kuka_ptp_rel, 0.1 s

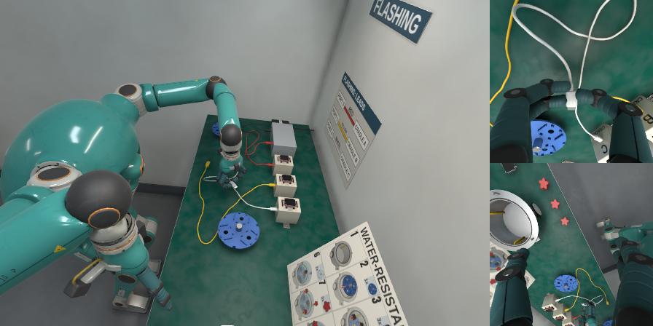R joints 118 118 -57 113 120 -115 -123, 337 -428 278, -1 0 -100, -90 43 0, 126, tips 0 -75 146, 12 74 147, -12 74 147. L joints 118 49 -80 103 92 -87 -64, 496 58 61, 7 5 -100, 81 59 8, 8, tips 0 14 129, 12 -9 129, -12 -13 131. Torso joints 373. Base. Camera 500 -629 769, 4 76 -65, 99 3 10

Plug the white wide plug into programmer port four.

R: PTP_REL {A1 0.04, A2 -0.01, A3 0.04, A4 -0.06, A5 0.01, A6 -0.06, A7 -0.02}
L: PTP_REL {A1 -0.54, A2 2.47, A3 -0.04, A4 -0.45, A5 0.06, A6 -0.42, A7 0.73}
L: GRIP(0.0)
